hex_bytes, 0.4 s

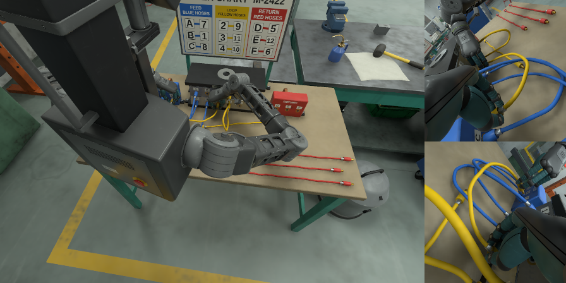R 23 780 778, 7 96 26, -100 5 8, 9, tips 17 33 124, 26 56 126, 7 58 126, -10 43 56. L -209 736 775, 3 100 6, -100 3 6, 10, tips 14 -30 124, 24 -54 126, 6 -57 125, -10 -43 56. Base. Camera 1652, 0 82 58, 100 0 0

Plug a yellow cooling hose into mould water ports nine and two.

7A67DC8088067747ECFFF80080080080080080080080080080080080083781080D7FD80A7FEFFF800800800800800800800800800800800800800800800
